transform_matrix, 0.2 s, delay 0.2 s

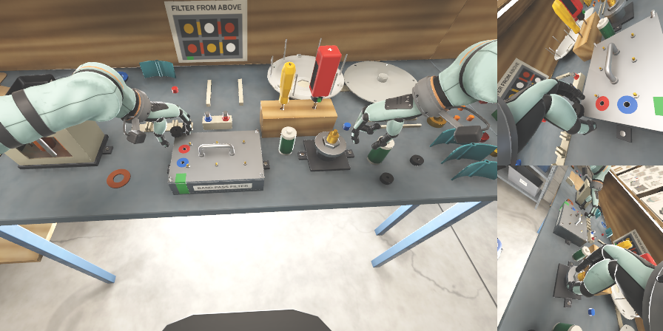R 459 -258 982, 0 0 -100, 45 89 0, 13, tips 13 22 104, 13 58 106, 6 37 62. L 547 145 922, 1 0 -100, -72 69 -1, 45, tips 12 -13 105, 21 -70 106, 5 -70 106. Base. Head -3 46. Camera 145 -6 1348, 59 -3 -81, -5 -100 1
right matrix: -0.892 0.451 -0.002 0.459 0.451 0.892 -0.001 -0.258 0.001 -0.002 -1.000 0.982; gripper: 0.013; thumb: 0.013 0.022 0.104; index: 0.013 0.058 0.106; middle: 0.006 0.037 0.062
left matrix: -0.693 -0.721 0.009 0.547 -0.721 0.693 0.002 0.145 -0.008 -0.005 -1.000 0.922; gripper: 0.045; thumb: 0.012 -0.013 0.105; index: 0.021 -0.070 0.106; middle: 0.005 -0.070 0.106
base: 0.000 0.000 0.000
head: -0.048 0.801

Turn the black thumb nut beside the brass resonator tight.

right matrix: -0.893 0.451 -0.001 0.459 0.451 0.893 -0.003 -0.257 -0.001 -0.003 -1.000 0.983; index: 0.013 0.057 0.106; middle: 0.005 0.037 0.062
left matrix: -0.695 -0.719 0.006 0.529 -0.719 0.695 0.002 0.168 -0.005 -0.003 -1.000 0.921; gripper: 0.040; thumb: 0.013 -0.013 0.105; index: 0.021 -0.066 0.105; middle: 0.006 -0.063 0.105
head: -0.047 0.801
